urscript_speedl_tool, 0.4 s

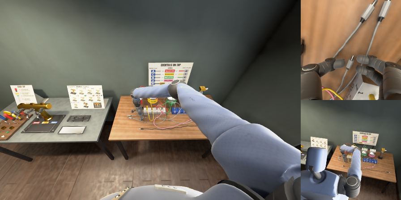R -107 949 695, 10 99 3, -29 1 96, 27, tips 0 -26 159, 15 24 160, -15 24 160. Base. Camera 970, 0 70 72, 100 0 0

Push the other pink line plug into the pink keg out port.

speedl(in_tool([0.004, 0.000, 0.043, 0.00, 0.00, 0.08]), a=5)
rq_move(209)
set_thumb([0.000, 0.000, 0.000])
set_index([0.000, 0.000, 0.000])
set_middle([0.000, 0.000, 0.000])
set_base([0.000, 0.000, 0.000])
